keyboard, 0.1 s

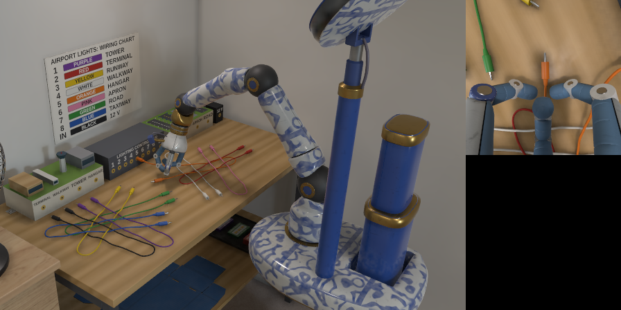R -191 934 1632, -25 95 -20, 2 21 98, 21, tips 0 -17 133, 15 9 133, 18 -10 95. Base. Camera 960, 2 46 89, 100 -4 0

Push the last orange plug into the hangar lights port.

> a2 f5 s2 q1 x1
